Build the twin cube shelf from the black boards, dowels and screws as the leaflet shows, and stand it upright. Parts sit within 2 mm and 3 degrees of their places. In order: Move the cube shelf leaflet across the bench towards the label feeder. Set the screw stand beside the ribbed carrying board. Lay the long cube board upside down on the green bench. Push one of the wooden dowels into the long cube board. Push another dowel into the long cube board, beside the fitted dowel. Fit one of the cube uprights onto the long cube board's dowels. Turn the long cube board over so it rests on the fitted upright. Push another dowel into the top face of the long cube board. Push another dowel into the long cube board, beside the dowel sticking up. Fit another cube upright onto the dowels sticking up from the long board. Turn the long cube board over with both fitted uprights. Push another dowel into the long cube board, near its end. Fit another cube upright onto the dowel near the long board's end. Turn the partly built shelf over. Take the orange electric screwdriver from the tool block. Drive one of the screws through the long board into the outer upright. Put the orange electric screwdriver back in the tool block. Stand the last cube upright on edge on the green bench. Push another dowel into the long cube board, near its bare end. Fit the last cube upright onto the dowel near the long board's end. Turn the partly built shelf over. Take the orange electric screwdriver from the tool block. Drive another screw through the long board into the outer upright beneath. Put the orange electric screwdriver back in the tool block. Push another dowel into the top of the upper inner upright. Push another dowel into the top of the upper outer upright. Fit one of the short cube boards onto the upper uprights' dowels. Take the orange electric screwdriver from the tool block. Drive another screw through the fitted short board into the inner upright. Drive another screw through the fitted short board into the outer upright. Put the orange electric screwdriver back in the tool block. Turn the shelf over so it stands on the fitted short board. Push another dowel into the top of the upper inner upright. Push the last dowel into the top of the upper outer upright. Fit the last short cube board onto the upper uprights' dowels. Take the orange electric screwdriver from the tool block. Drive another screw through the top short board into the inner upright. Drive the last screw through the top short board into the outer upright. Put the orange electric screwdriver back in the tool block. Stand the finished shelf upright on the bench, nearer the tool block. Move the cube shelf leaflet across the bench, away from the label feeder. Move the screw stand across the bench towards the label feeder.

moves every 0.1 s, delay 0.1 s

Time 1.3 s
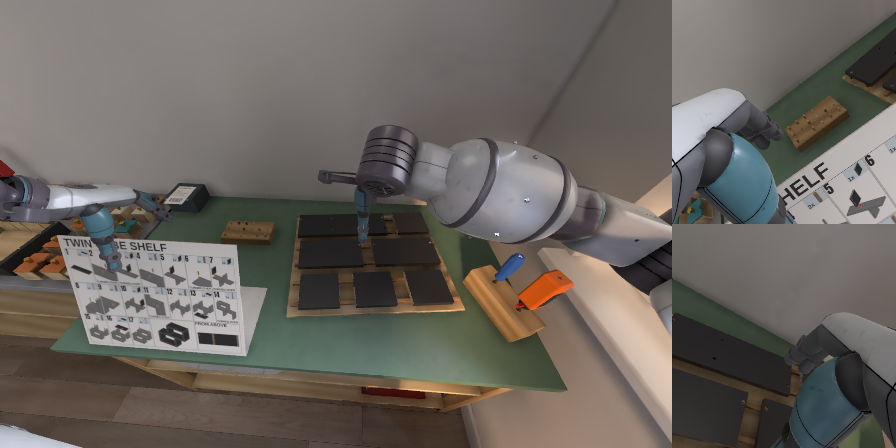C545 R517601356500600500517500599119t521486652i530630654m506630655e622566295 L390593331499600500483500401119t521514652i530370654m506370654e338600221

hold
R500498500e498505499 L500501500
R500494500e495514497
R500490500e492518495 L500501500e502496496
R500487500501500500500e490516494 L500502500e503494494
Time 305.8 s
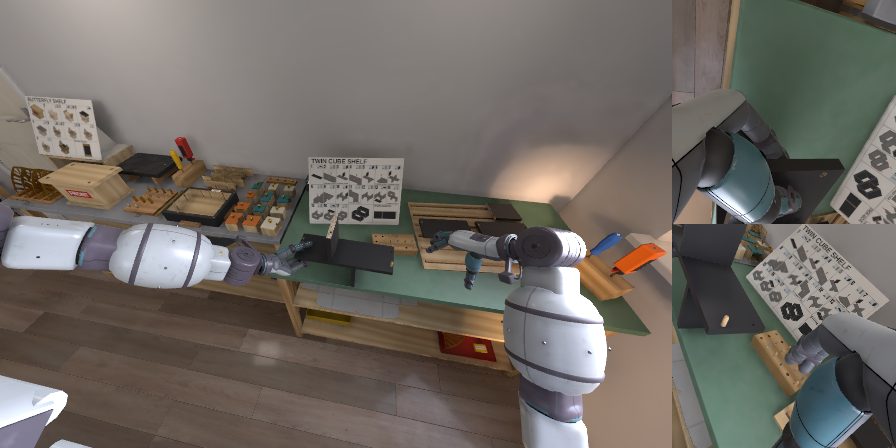C545 R583641346496600508450491586119t521487652i530630654m506630654e592654231 L471660377579500561500400500009t522462654i528433653m506433653e351562303

L490501501 B500490500
L492500501 B500491500
L493500501 B500493500
L495500501 B500494500
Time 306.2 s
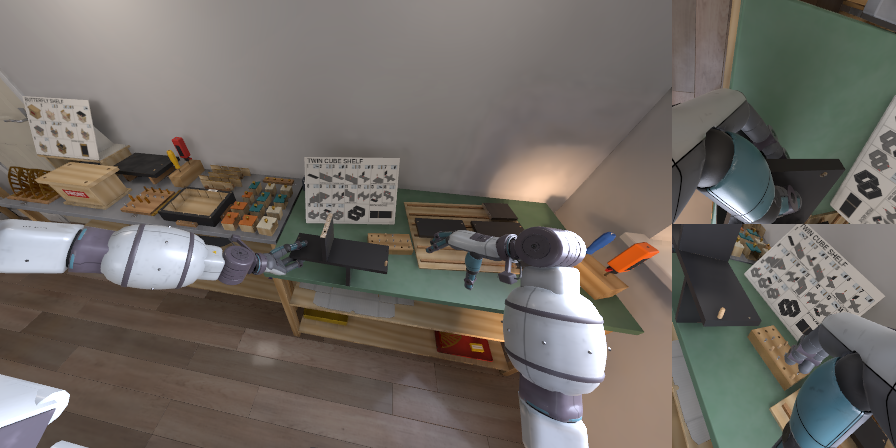C545 R583641346496600508450491586119t521487652i530630654m506630654e592654231 L467660377579500561500400500009t522462654i528433653m506433653e349562301

L496500501 B500495500
L497500500 B500496500
L498500500
hold
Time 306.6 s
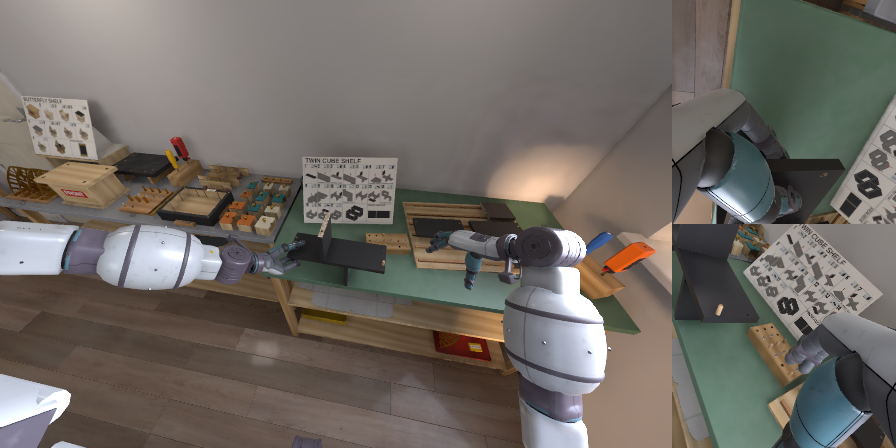C545 R583641346496600508450491586119t521487652i530630654m506630654e592654231 L465660377579500561500400500009t522462654i528433653m506433653e348562300

hold
R500500500
R505501502500501500500t500503501i500497501m500497500 L498499501
R512502504500502500500t500508502i500495501 L497499501
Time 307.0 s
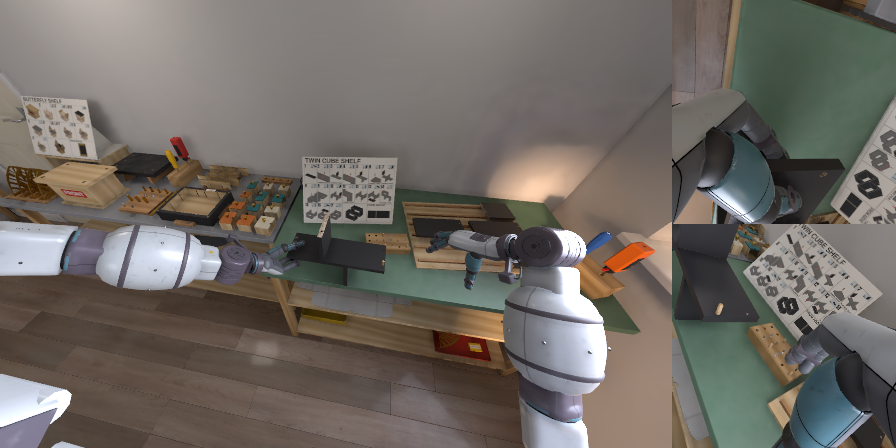C545 R583641346496600508449491586119t521487652i530630654m506630654e592654231 L465660377579500561500400500009t522462654i528433653m506433653e348562300

R522504508499504500500t501500500i500499500m500499500
R531506512499505500500t500504501i500498501m500498500
R539507516499507500500t500498499i500501500m500499500
R544508518499508500500t500499500e510494510
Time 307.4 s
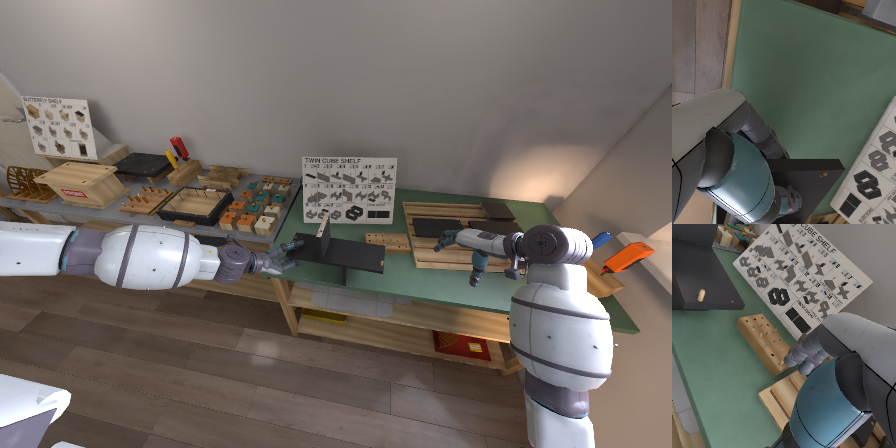C545 R591643349497600507454492588117t521490653i530627654m506628654e595653232 L464660378579500561500400500009t522462654i528433653m506433653e348562299

R547507518500508499500e510493512
R546508518500508499500e511492512
R547507518499508499500e513491512
R547508518499508499500e513490513
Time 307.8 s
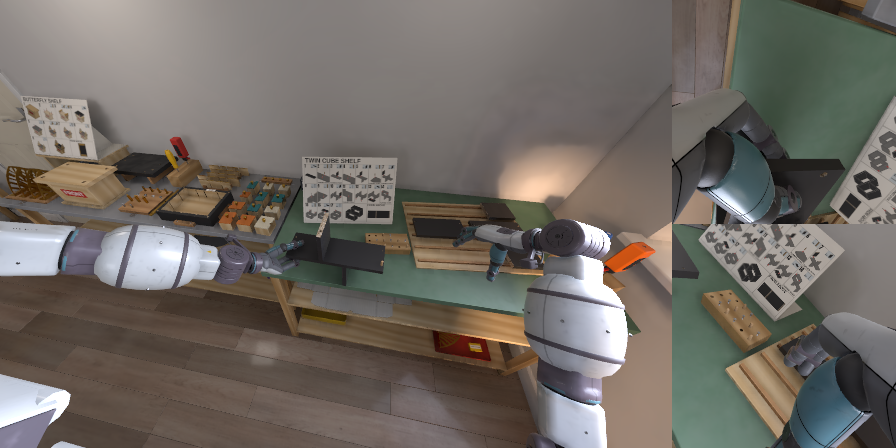C545 R612646358497600506465493594117t521489653i530626655m506627654e601648238 L464660378579500561500400500009t522462654i528433653m506433653e348562299

R547508518499509499500e513489513
R547508518500509499500e512489514
R547507519500508499500e512488515
R546509518500508498500e512488516 L500500500
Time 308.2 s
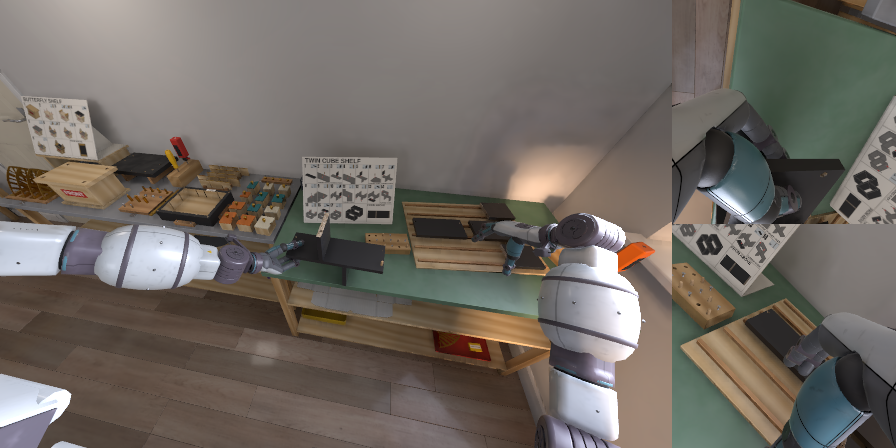C545 R629649364498600505475495597117t521489653i530626655m506627654e605645243 L464660378579500561500400500009t522462654i528433653m506433653e348562299

R547508519499508498500
R546508518499509499500
R547507519500509499500
R547508518500508499500
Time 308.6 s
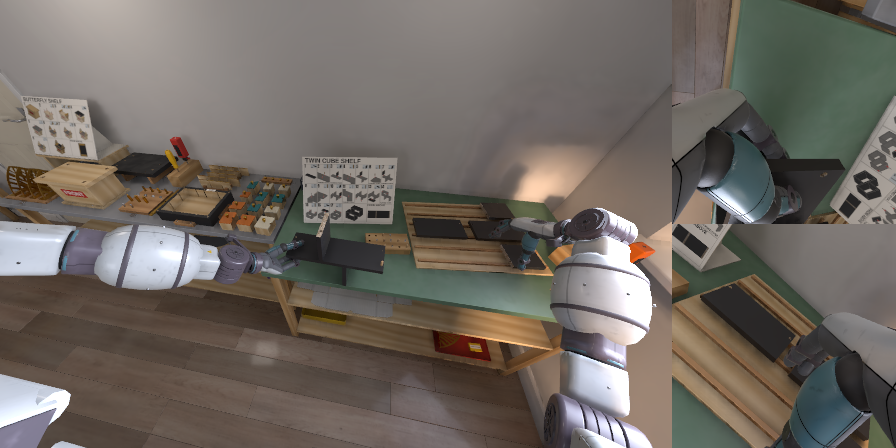C545 R649652372499600503486497599117t521489653i530626655m506627654e611639251 L464660378579500561500400500009t522462654i528433653m506433653e348562299

R547508518500508498500
R546508518500508498500 Lt503465487i500522489
R544510518500508498500
R540512516500507499500
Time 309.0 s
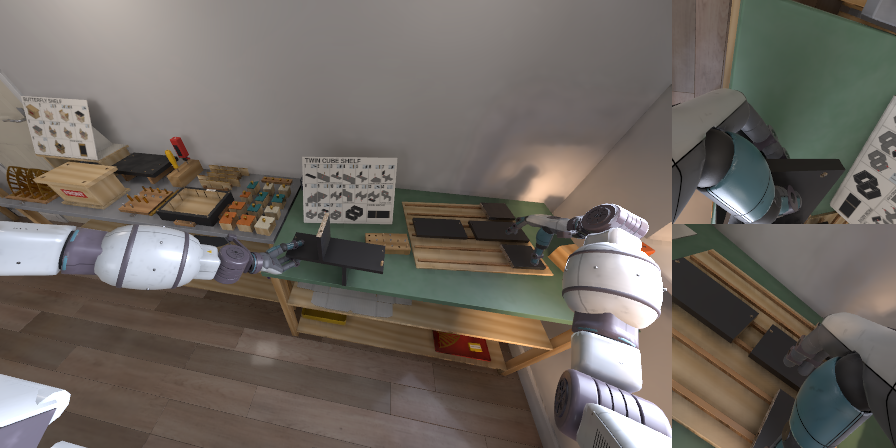C545 R670656380499600502499498600117t521489653i530626655m506627654e618628261 L464660378579500561500400500009t523462654i532433653m506433653e348562299

R531518513500506499500 Lt501465487i496518491m500510495
R522523509500504498500 Li495516492
R511525505500502498500 Li496517491
R505522502 Li498520490m501509496
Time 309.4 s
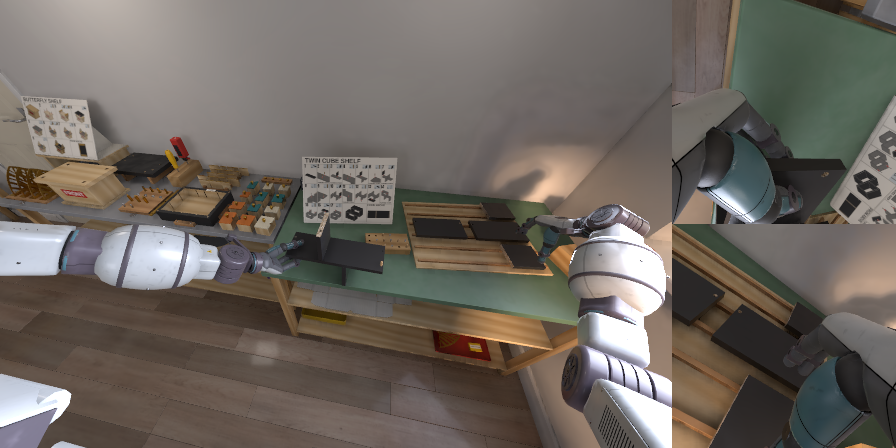C545 R681663384499600501506499600117t521489653i530626655m506627654e620623266 L464660378579500561500400500009t522462654i531433653m505433653e348562299

R501514500
R500506500 Li499522489
Li503524488m501510495
R500501500
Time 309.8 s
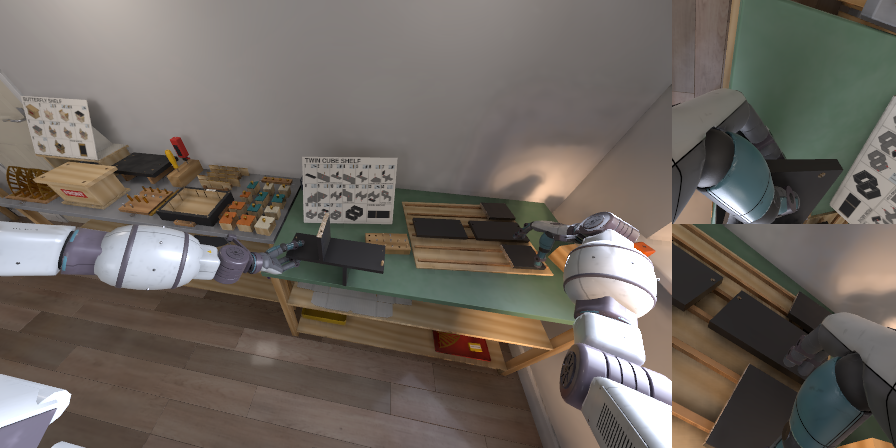C545 R683669385500600501507499600117t521489653i530626655m506627654e619623267 L464660378579500561500400500009t521461654i530433653m505432653e348562299

R500501500 Li497519491
hold
hold
R501502500
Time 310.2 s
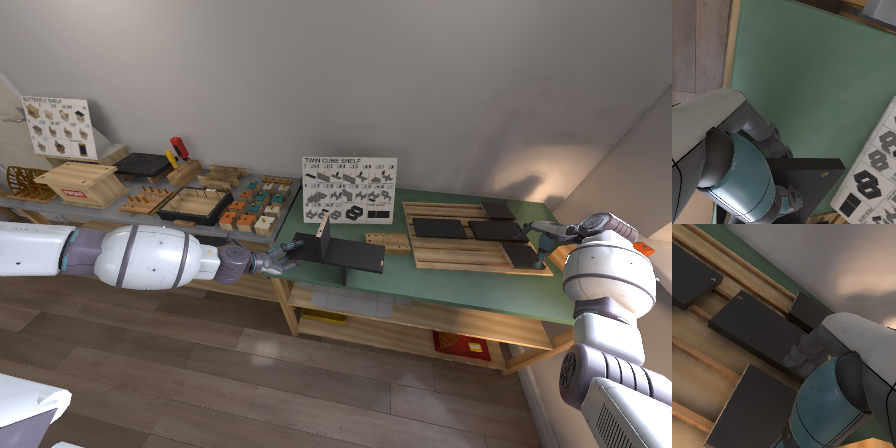C545 R683669385501600501507499600117t521489653i530626655m506627654e619623267 L464660378579500561500400500009t523462654i532433653m505432653e348562299

R502505500 Li497520490
R503510501500501500500
R503513502 Li499522489
R503516501 Li503524487
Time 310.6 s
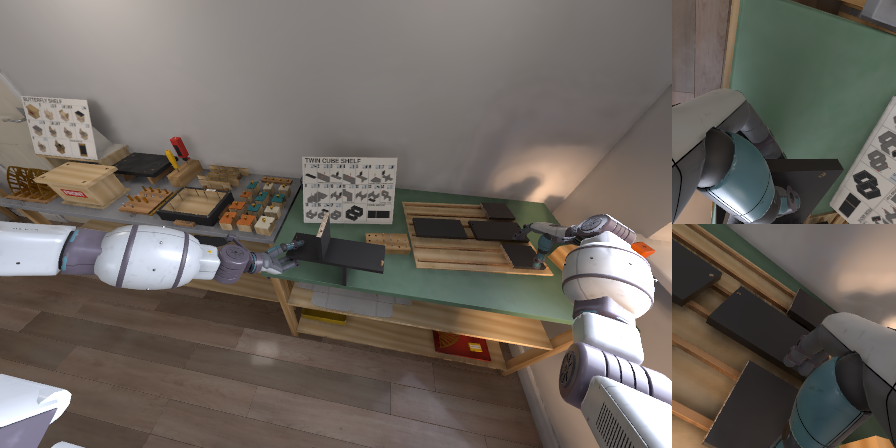C545 R684673385500600501508499600117t521489653i530626655m506627654e619623268 L464660378579500561500400500009t520461654i526433652m505432653e348562299

R502516500501500500500
R501515500
R500513500 Li500522489
R500510500
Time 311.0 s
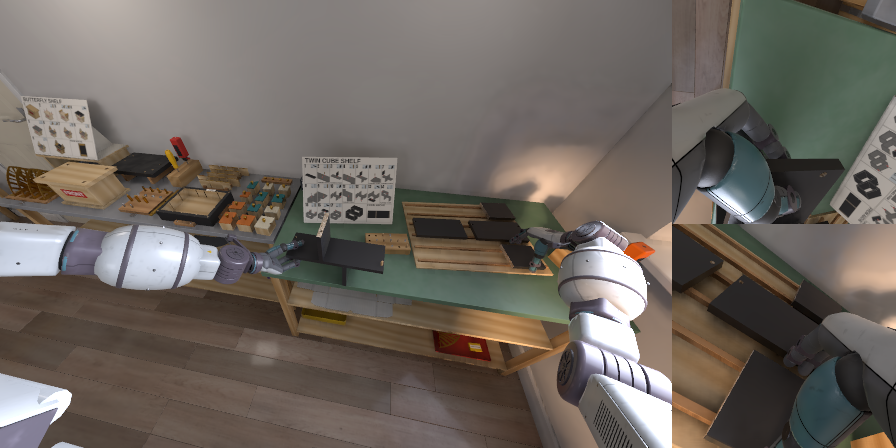C545 R685679386500600502508498600117t521489653i530626655m506627654e618623268 L464660378579500561500400500009t521462654i530433652m505432653e348562299

R500508500
hold
R500502500
hold
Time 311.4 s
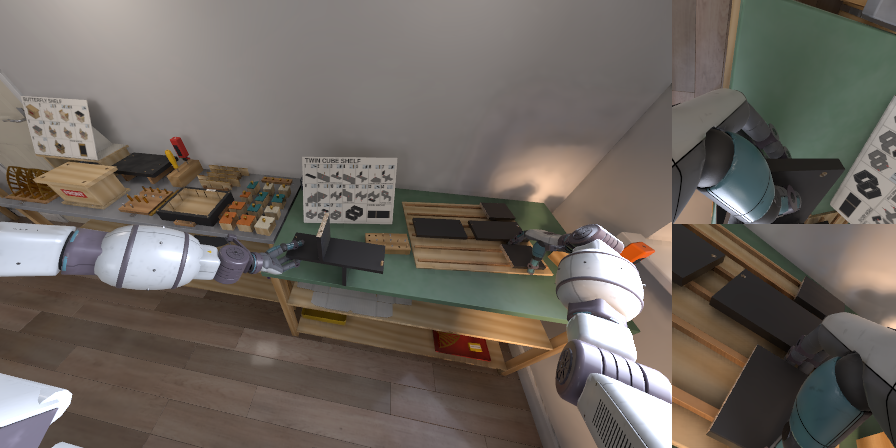C545 R685681385500600502508498600117t521489653i530626655m506626654e618623268 L464660378579500561500400500009t521462654i530433653m505432653e348562299

Rm500501500
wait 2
Rt500505501i500497500m500496500
Rt500506501i500496500m500495500
Rt500501500i500496500m500495500
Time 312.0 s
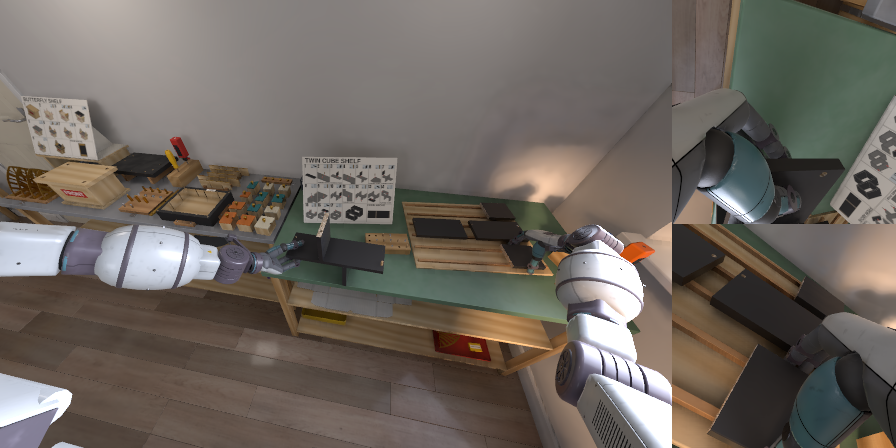C545 R685681385501600502508498600113t521491653i530624655m506625654e618623268 L464660378579500561500400500009t521462654i530433653m505432653e348562299

Ri500501500m500495500
Rt500507501i500496501m500498500
Rt500526503i499485502m500493500
Rt501543502i499474502m500488500
Rt501546500i499471502m500485500
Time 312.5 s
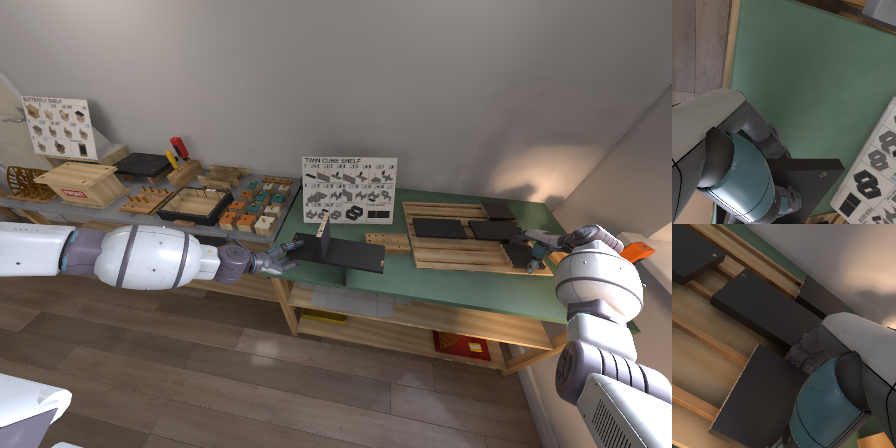C545 R685681385500600502508498600107t522495654i530621655m506622654e618623268 L464660378579500561500400500009t521462654i530433653m505432653e348562299

Rt502545499i500471501m500483500
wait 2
R500496500
R500492500
R500484500e499500501
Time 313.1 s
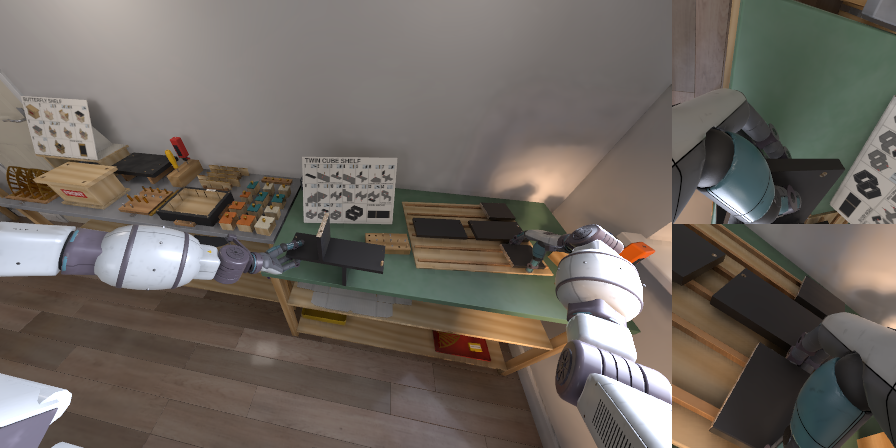C545 R685681385501600502508498600104t522497654i530621655m506621654e618623268 L464660378579500561500400500009t521462654i530433653m505432653e348562299

R500477500
R499467501
R500462500
R500465500
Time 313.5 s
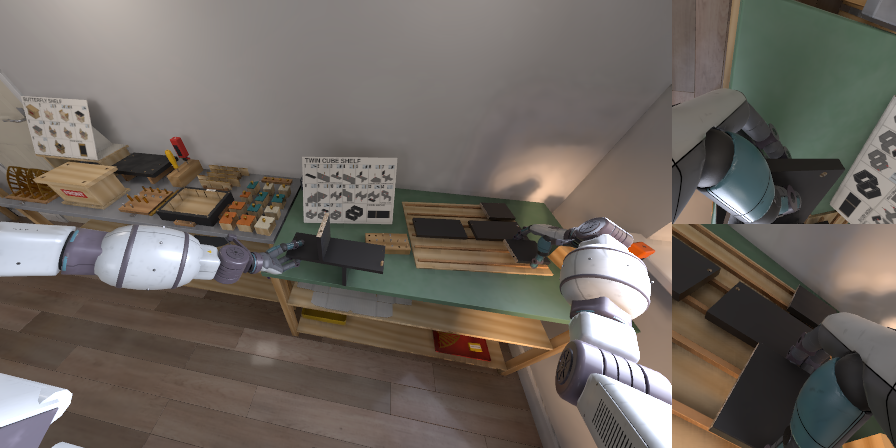C545 R684672385501600502508498600104t522497654i530621655m506621654e619623268 L464660378579500561500400500009t521462654i530433653m505432653e348562299

R500475500
R500488500
hold
hold
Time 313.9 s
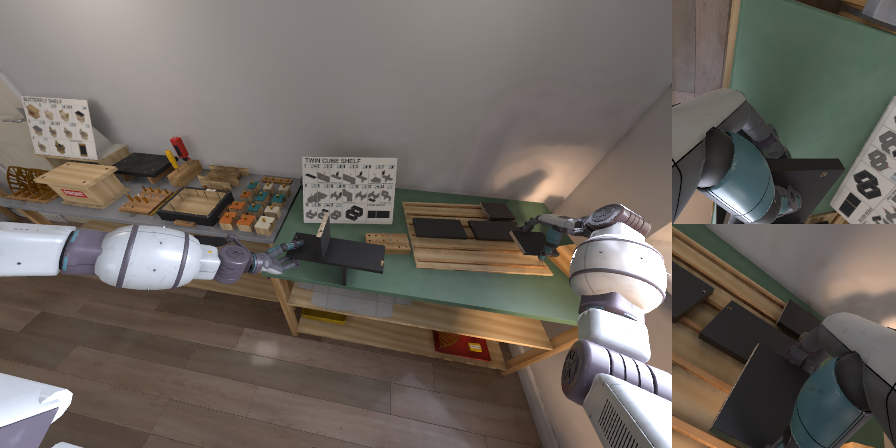C545 R684661386501600502508498600104t522497654i530621655m506621654e620622268 L464660378579500561500400500009t522462654i530433653m505432653e348562299

hold
hold
L501500500
L502500500 B500502500
L503500500 B500503500
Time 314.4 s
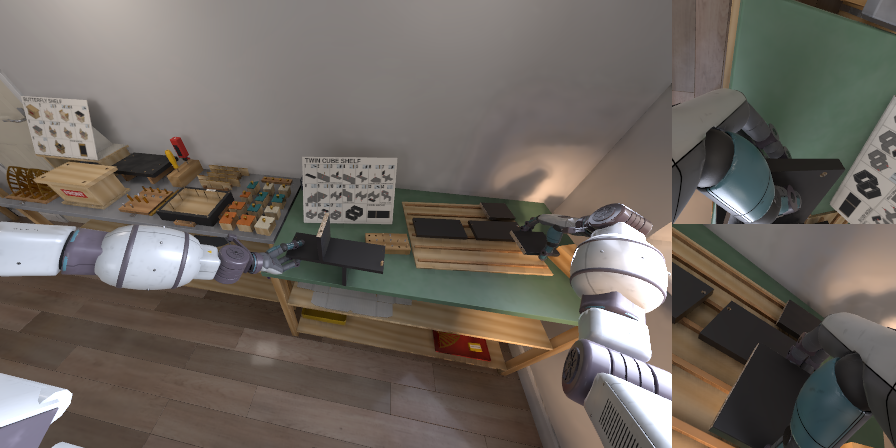C545 R684661386500600502508498600104t522497654i530621655m506621654e620622268 L464660378579500561500400500009t522462654i530433652m505432653e348562299

L504500499 B500505500
L506500499 B500506500
L507500499 B500508500
L508500498 B500508500
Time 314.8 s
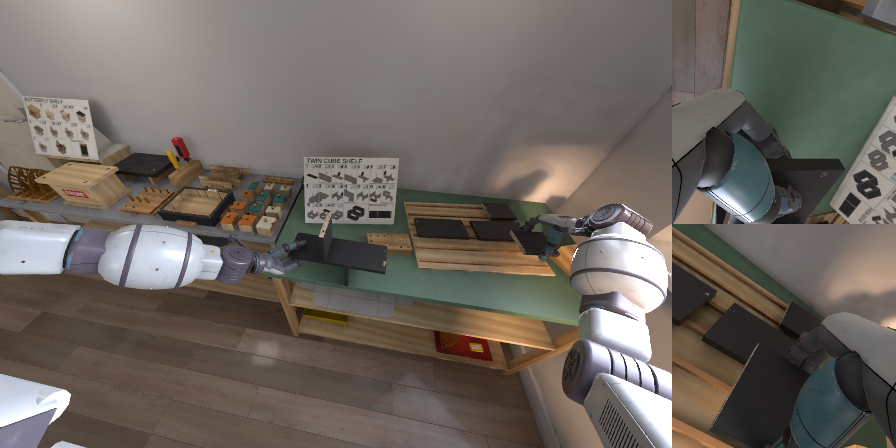C545 R684662386500600502508498600104t522497654i530621655m506621654e621621268 L467660377579500561500400500009t522462654i530433652m505432653e349562300

L509500498 B500510500
L511500498 B500511500
L512500498 B500512500
L512500497 B500513500
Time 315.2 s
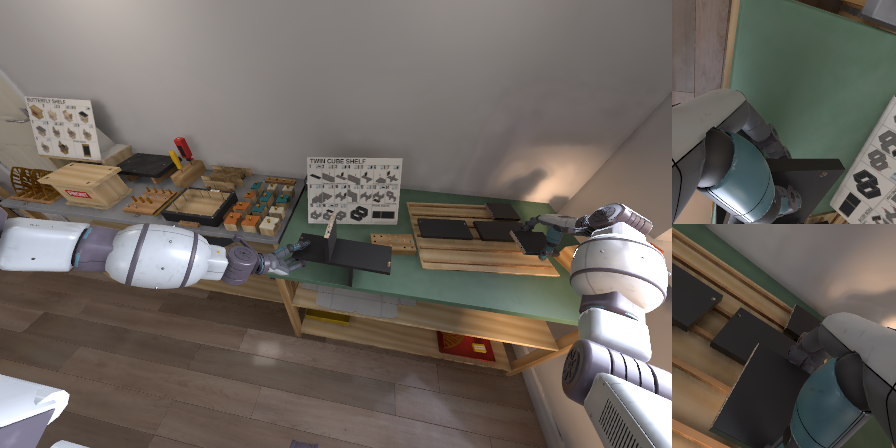C545 R684662386500600502508498600104t522497654i530621655m506621654e621622268 L471660377579500561500400500009t522462654i530433653m505432653e351563303

L513500497 B500514500
L514500497t503466488m501511494 B500515500
L515500498 B500515500
L516500498 B500516500
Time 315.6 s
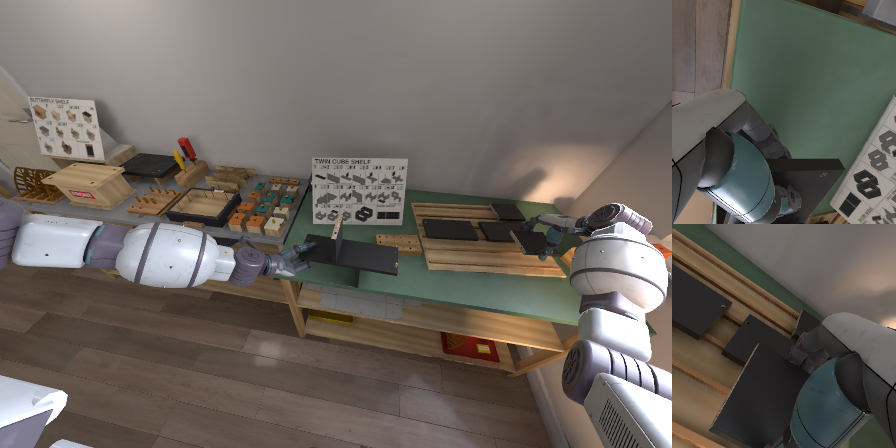C545 R684662386500600502508498600104t522497654i530621655m506621654e621621268 L476660376579500561500400500009t522462654i530433652m505432653e354563306

L516500497 B500517500
L517500496 B500517500
L517500497 B500517500
L517499497 B500518500
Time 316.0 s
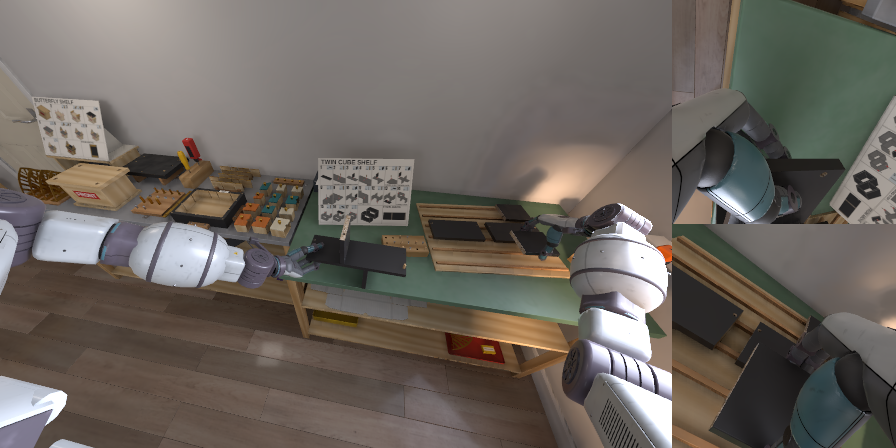C545 R685662386501600502508498600104t522497654i530621655m506621654e621621268 L483660374579500561500400500009t522462654i530433652m504433653e359564310

L517500497 B500518500
L517500497 B500518500
L517500497 B500518500
L518500497 B500518500
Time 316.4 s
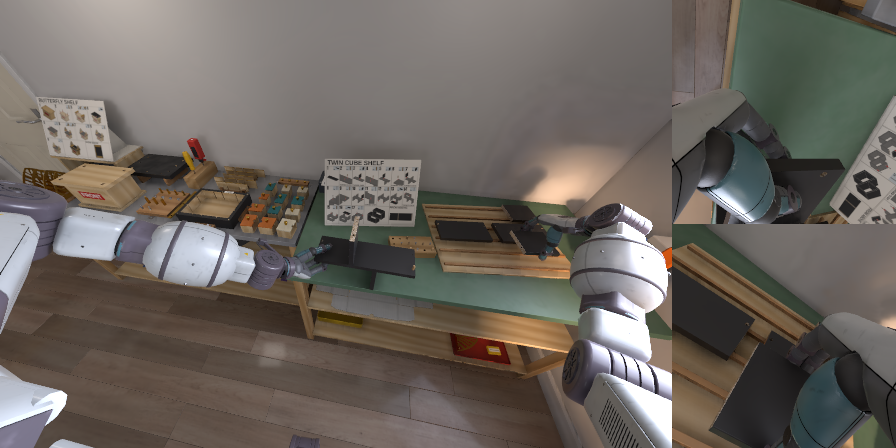C545 R684662386501600502508498600104t522497654i530621655m506621654e621621268 L490660373579500561500400500009t522462654i530433653m504432653e363566315

L517500497 B500517500
L516500497 B500517500
L516500497 B500516500
Ri499470502m501483500 L515500497 B500516500
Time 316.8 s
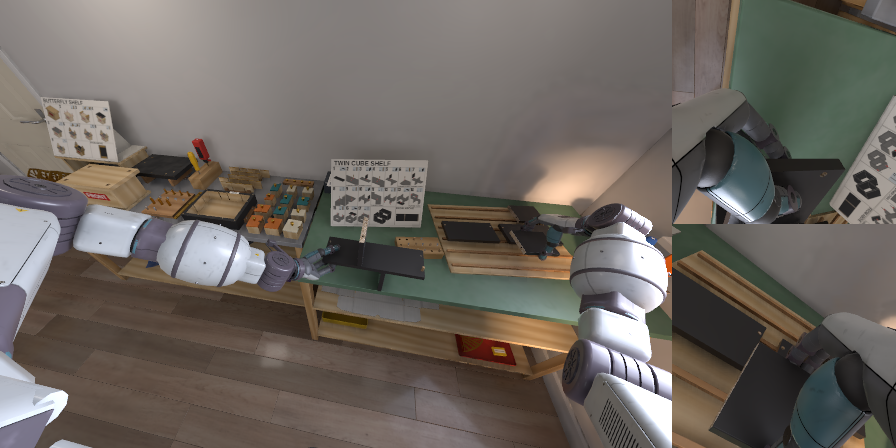C545 R684662386501600502508498600104t522497654i530621655m506621654e621621268 L497660372579500561500400500009t522462654i530433653m504432653e368567319

L514500497 B500515500
L513500497 B500514500
L513499497 B500513500
L512499497 B500513500
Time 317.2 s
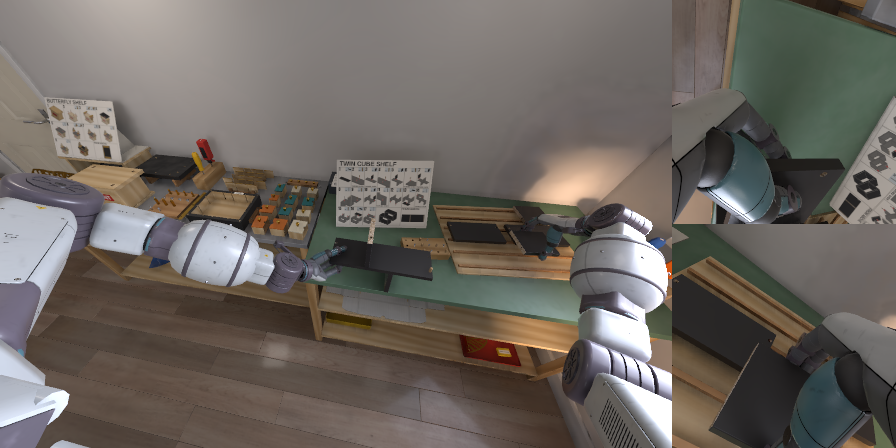C545 R685661386501600502508498600104t522497654i530621655m506621654e621622268 L503660371579500561499400500009t522462654i530433652m504432653e373568322

L511500498 B500512499
L509500498 B500510500
L508500498 B500509500
L508500498 B500508500
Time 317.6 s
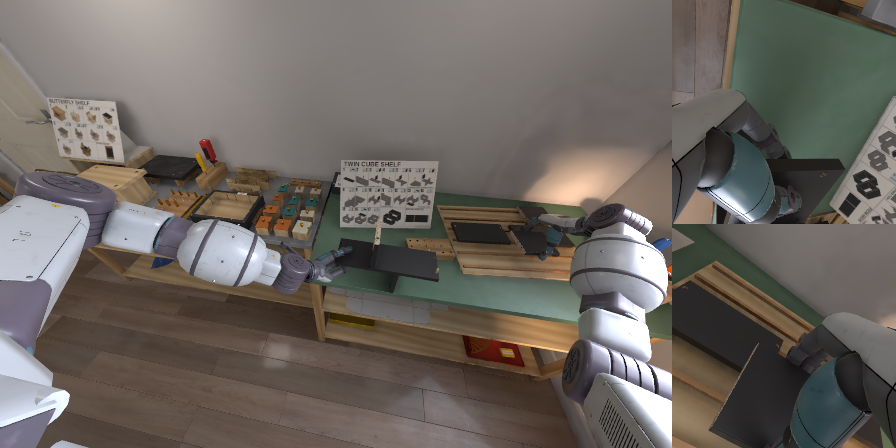C545 R685661386501600502507498600104t522497654i530621655m506621654e620621268 L508660370579500561499400500009t522462654i530433652m504432653e376569325

L507500499 B500506500
L505500499 B500505500
L504500499 B500504500
hold
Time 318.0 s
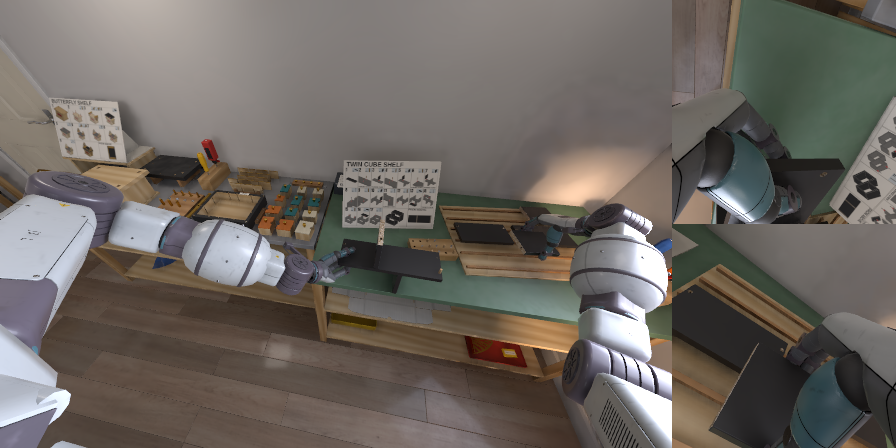C545 R684662386501600502508498600104t522497654i530621655m506621654e621622268 L510660370579500561500400500009t522462654i530433652m504433653e378570326

hold
L501500500
hold
hold
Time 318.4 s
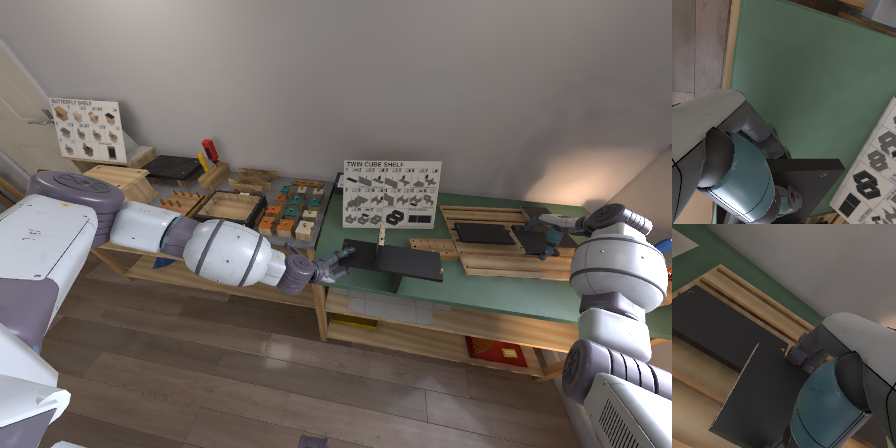C545 R684662386500600502508498600104t522497654i530621655m506621654e620622268 L510660370579500561500400500009t522462654i530433652m504433653e378570327

hold
R496499498500500498500
R492497495499500496500 L501500499
R484496490499500492500
R478493487498500488500
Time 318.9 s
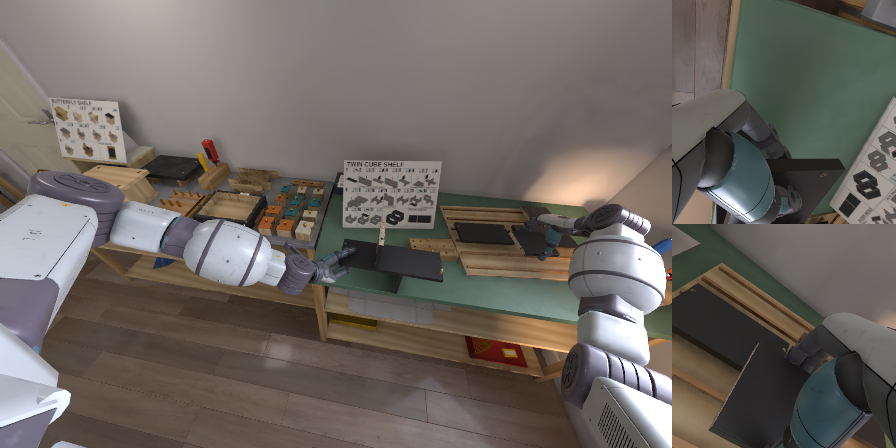C545 R683661384503600501507499600104t522497654i530621655m506621654e619624266 L510660370579500561499400500009t522462654i530433652m504433653e378570326

R471494484498499485500 L501500500
R468492483498499483500
R467493482497499482500
R467493483497499482500
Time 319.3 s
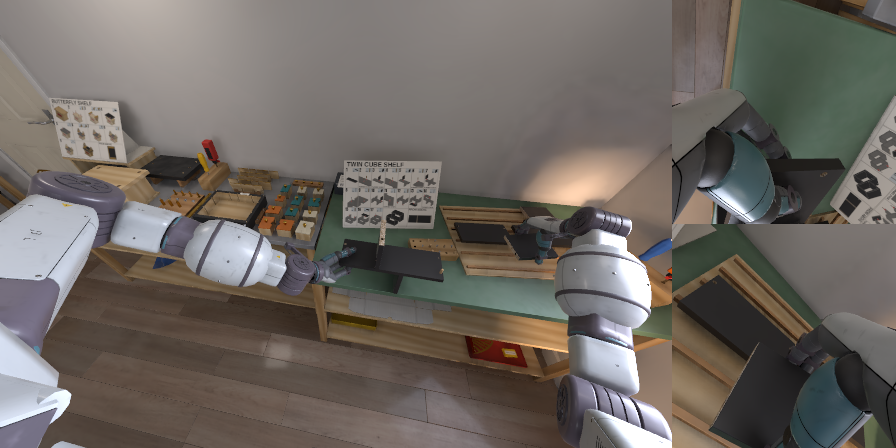C545 R673658378523597499507499600104t522497654i530621655m506621654e615634254 L511660370579499561499400500009t522462654i530433652m504433653e378570327

R469493485498498482500t501543499m500483500
R470495485498498482500
R473496486498498481500
R474497486499498481500e489513478
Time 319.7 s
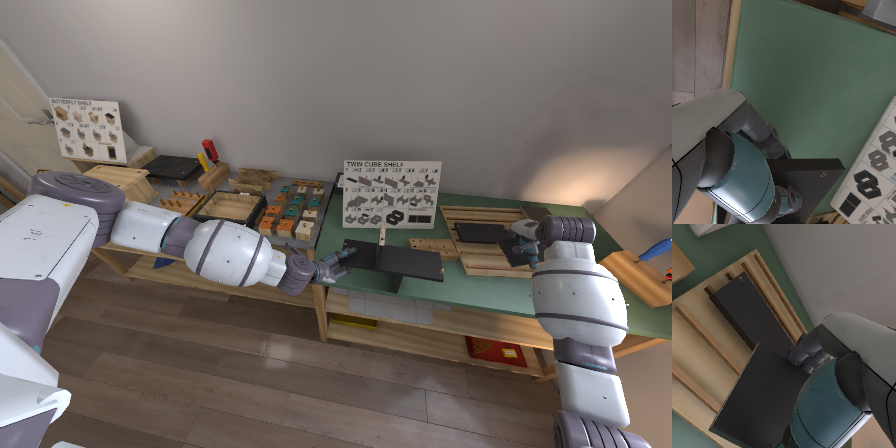C545 R660655371551586497504501600104t522497654i530621655m506621654e610643240 L511660370579500561499400500009t522462654i530433652m504433653e378570327

R476498486499497481500e489512477
R476499486499497482500
R478501485500497481500
R479503484501496481500
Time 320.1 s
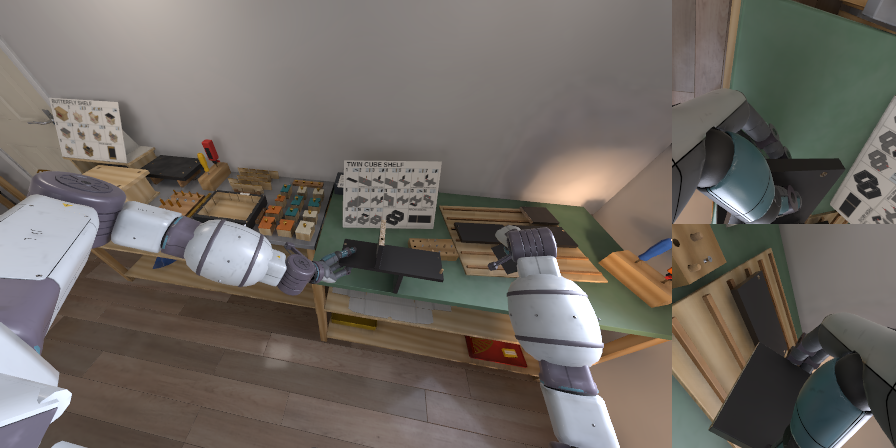C545 R652654366569572499501501600104t522497654i530621655m506621654e607647233 L511660370579500561499400500009t522462654i530433652m504433653e378570327

R481505483501496481500
R483504482501496481500
R483506481501496481500
R484507481501496482500
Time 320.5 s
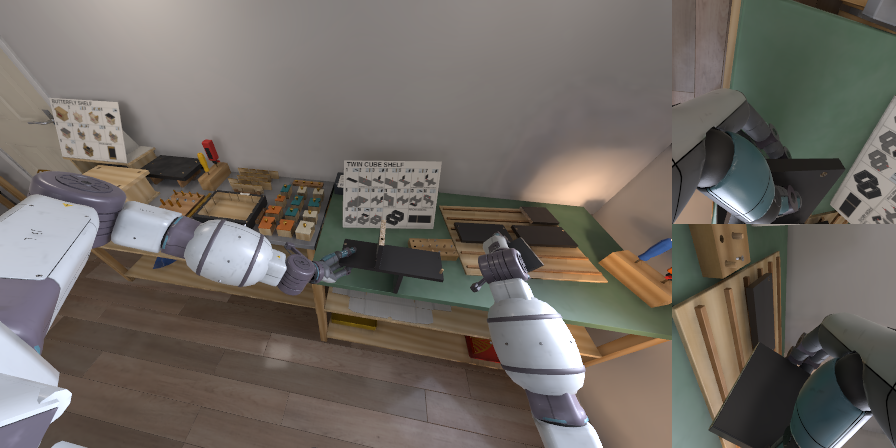C545 R644654358588548505495499600104t522497654i530621655m506621654e603651217 L511660370579500561499400500009t522462654i530433652m504433653e378570327

R485508480501496482500
R487509479501496482500
R488510478502496481500
R488510479502496481500
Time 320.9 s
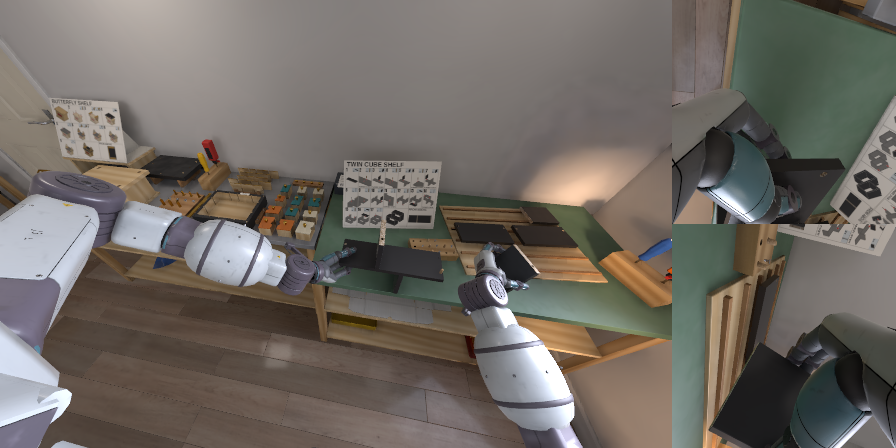C545 R638657350596524511489499599104t522497654i530621655m506621654e600652204 L511660370579500561499400500009t522462654i530433652m504433653e378570327

R489514481502496484500 Lt502466487i499523488m502511494
R491517484501497487500
R494522488501498490500
R497525493501499494500 L500500500
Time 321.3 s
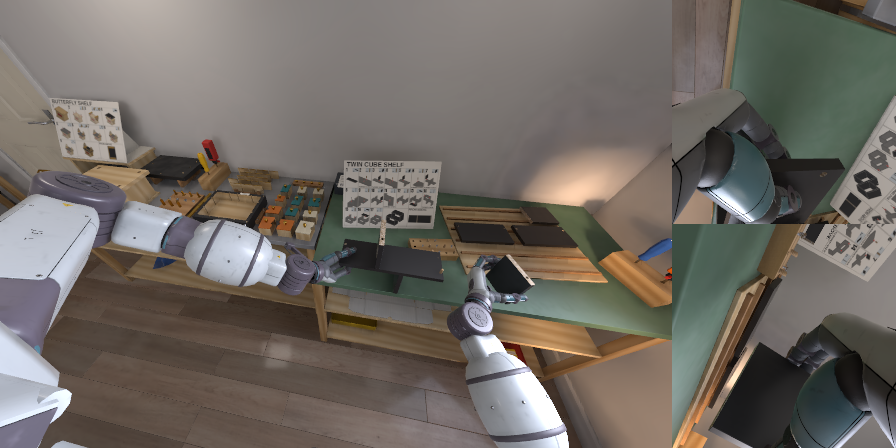C545 R634661344599505515485499599104t522497654i530621655m506621654e598652196 L511660370579500561500400500009t522462654i529433652m505432653e378570327

R499524497e498501498
R500519500500500499500
R500511500
R500505500
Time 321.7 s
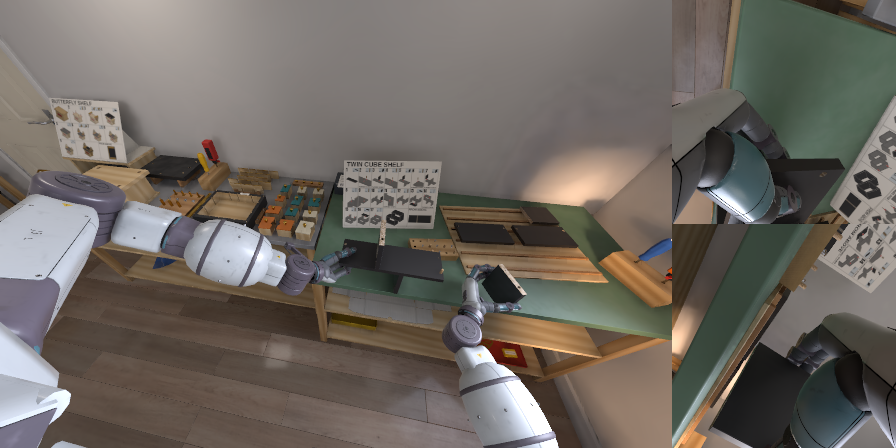C545 R634670342599499516484499599104t522497654i530621655m506621654e597652195 L511660370579500561500400500009t521462654i529433652m505432653e378570327

R500501500
hold
hold
R500501499
R500502499
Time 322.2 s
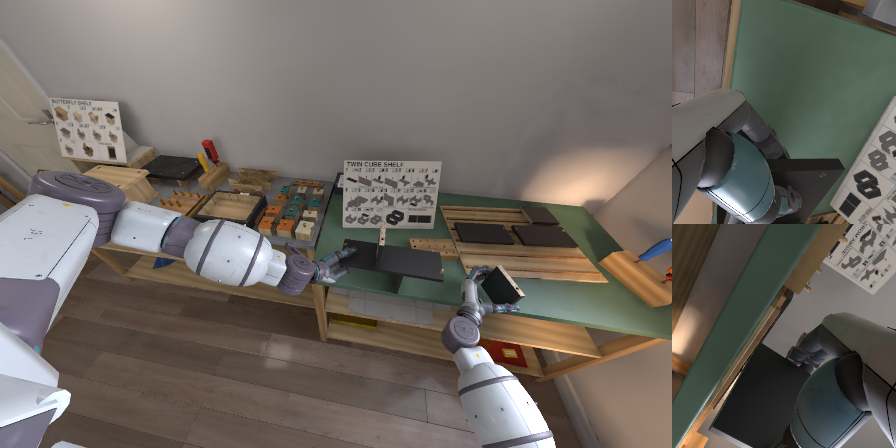C545 R634671342599499516484499599104t522497654i530621655m506621654e596653195 L511660370579500561500400500009t521462654i529433652m505432653e378570327

R500505499499500500500
R499506499
R499507499499501500500
R500507499
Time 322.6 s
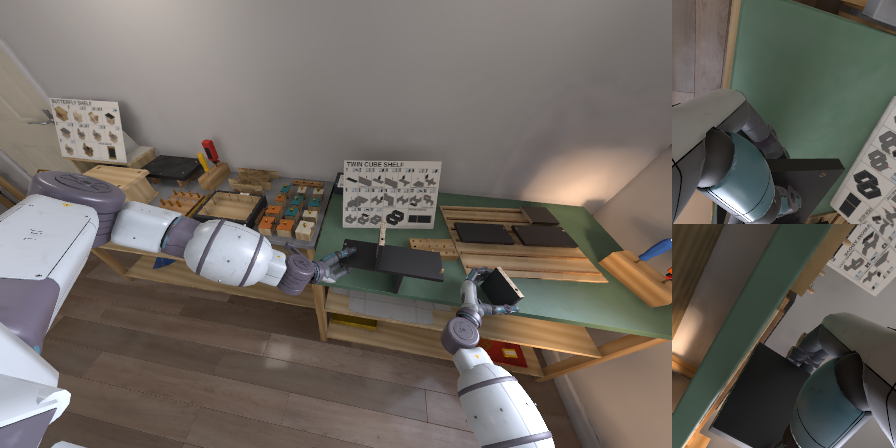C545 R634673342599500516484500599104t522497654i530621655m506621654e596653195 L511660370579500561500400500009t521462654i529433652m505432653e378570327

R500506499
R500505499
hold
hold
